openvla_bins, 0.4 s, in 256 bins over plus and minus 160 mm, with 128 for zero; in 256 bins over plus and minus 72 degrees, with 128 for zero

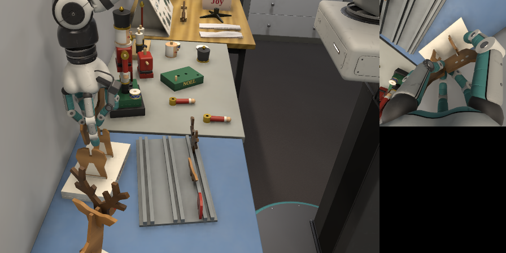R -210 -14 847, 3 82 57, -99 -4 12, 5, tips 0 -5 146, 70 -23 147, 6 11 144, -7 11 144, -70 -23 147. Base. Camera 637, 6 -82 -57

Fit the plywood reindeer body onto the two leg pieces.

127 136 134 128 128 128 0 128 128 128 128 128 128 128 128 128 128 128 128 128 128 128 128 128 128
